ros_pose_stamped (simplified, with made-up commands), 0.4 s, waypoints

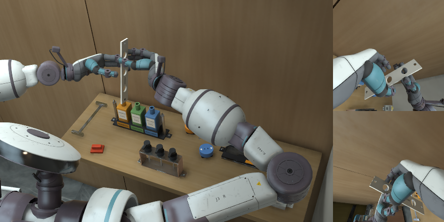R 688 -94 399, 24 97 1, 93 -23 -28, 37, tips 22 28 153, 33 85 154, 9 86 154. L 683 -61 351, -24 -97 0, -94 23 26, 64, tips 21 -16 153, 34 -100 155, 9 -100 155. Camera -487 -535 1301, 70 19 -68, 20 -98 -7
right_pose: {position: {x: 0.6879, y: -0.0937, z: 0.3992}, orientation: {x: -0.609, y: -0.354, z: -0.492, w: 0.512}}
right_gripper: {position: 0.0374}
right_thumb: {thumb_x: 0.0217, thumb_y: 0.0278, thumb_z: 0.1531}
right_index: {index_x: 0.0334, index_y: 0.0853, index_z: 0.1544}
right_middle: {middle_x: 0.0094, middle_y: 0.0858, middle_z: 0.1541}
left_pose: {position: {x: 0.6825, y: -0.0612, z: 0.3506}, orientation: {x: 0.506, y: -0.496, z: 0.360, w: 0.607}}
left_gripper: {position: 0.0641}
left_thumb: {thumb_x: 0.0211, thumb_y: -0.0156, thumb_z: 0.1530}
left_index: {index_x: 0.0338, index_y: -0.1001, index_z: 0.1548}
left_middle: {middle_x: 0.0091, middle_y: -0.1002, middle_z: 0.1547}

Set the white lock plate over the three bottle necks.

right_pose: {position: {x: 0.6878, y: -0.0931, z: 0.3994}, orientation: {x: -0.609, y: -0.354, z: -0.492, w: 0.512}}
right_gripper: {position: 0.0224}
right_thumb: {thumb_x: 0.0236, thumb_y: 0.0514, thumb_z: 0.1471}
right_index: {index_x: 0.0327, index_y: 0.0734, index_z: 0.1515}
right_middle: {middle_x: 0.0087, middle_y: 0.0740, middle_z: 0.1502}
left_pose: {position: {x: 0.7069, y: 0.0375, z: 0.3559}, orientation: {x: 0.569, y: -0.559, z: 0.306, w: 0.520}}
left_gripper: {position: 0.0643}
left_thumb: {thumb_x: 0.0212, thumb_y: -0.0154, thumb_z: 0.1529}
left_index: {index_x: 0.0338, index_y: -0.1003, index_z: 0.1548}
left_middle: {middle_x: 0.0090, middle_y: -0.1004, middle_z: 0.1549}
